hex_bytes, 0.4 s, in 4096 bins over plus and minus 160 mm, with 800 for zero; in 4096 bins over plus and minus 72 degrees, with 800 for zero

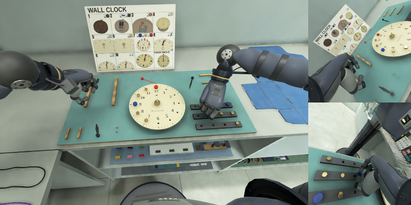R 221 477 302, 0 100 1, -38 0 -92, 4, tips 18 33 106, 18 60 108, 7 44 68, -10 40 61, -21 40 55. L -220 377 305, 0 100 0, -36 0 -93, 11, tips 17 -29 107, 18 -65 108, 7 -44 74, -10 -41 66, -21 -39 60. Camera 516, 0 80 60, 100 0 0

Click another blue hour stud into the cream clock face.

4BDA6072B800800800FFF8008008008008008008018017C880280E7DF7F88087E2800800800800800800E29800800800800800800800800800800800800800800800
